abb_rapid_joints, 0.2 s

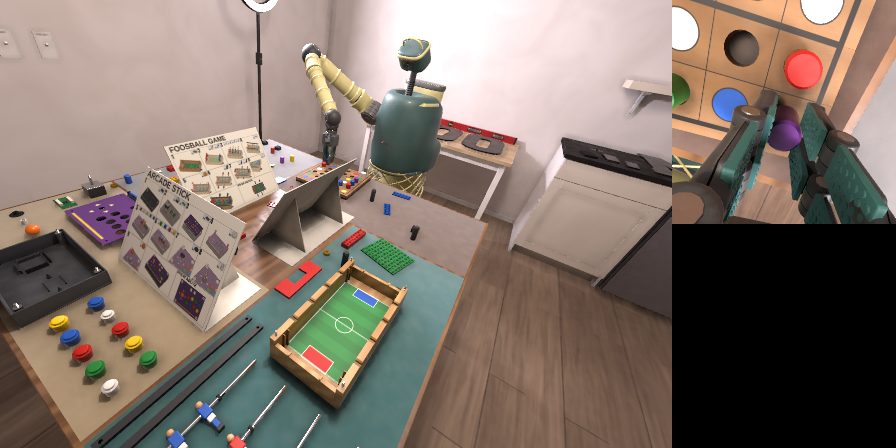R joints 133 34 45 127 -69 -57 57, 573 -108 58, 0 1 -100, 26 -97 -1, 22. Torso joints 442. Base. Camera 1702 946 667, -64 -52 -56, -69 71 13
MoveAbsJ [132.9,34.1,45.1,126.6,-68.7,-57.4,57.2], vmax, fine, tool0;
g_MoveTo 21.6;
Set_torso [442.5];
Set_base [0.0,0.0,0.0];

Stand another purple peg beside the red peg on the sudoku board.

MoveAbsJ [132.5,33.9,44.6,126.6,-69.3,-56.8,57.5], vmax, fine, tool0;
g_MoveTo 15.9;
